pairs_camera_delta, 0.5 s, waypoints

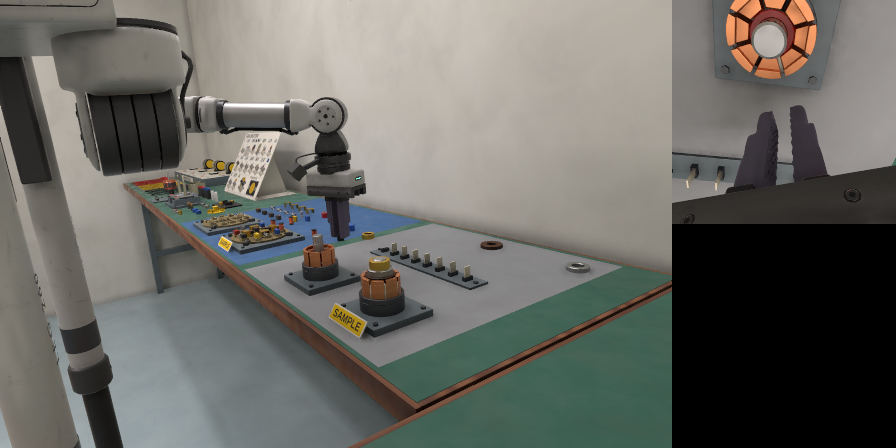R 8 14 901, 10 96 25, -77 -8 63, 12. Base. Camera 305, -8 -97 -23

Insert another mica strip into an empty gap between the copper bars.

position x=+111 y=-8 z=+66 rotation rx=+9.3 ry=+19.7 rz=-4.4 | base forward=+0 left=+0 turn_left=+0.0
